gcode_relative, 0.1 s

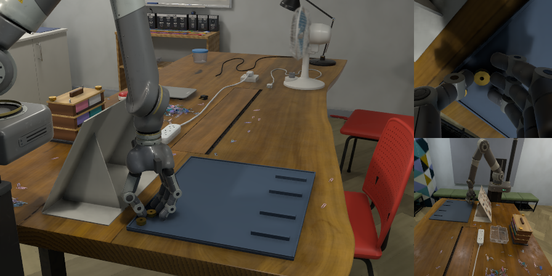R 182 -328 32, 0 0 -100, 70 -71 0, 23, tips 0 -25 176, 30 19 178, 0 20 178, -30 19 178. Base. Camera -765 -787 609, 89 30 -35, 32 -95 0

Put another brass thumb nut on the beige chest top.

G91 G1 X0.0 Y0.0 Z0.0 A0.0 B0.0 C0.0 S5.7
M100 (thumb) 0.0 3.6 -1.6
M100 (index) 0.0 -1.7 -0.6
M100 (middle) 0.0 -2.1 -0.7
M100 (ring) 0.0 -1.7 -0.6
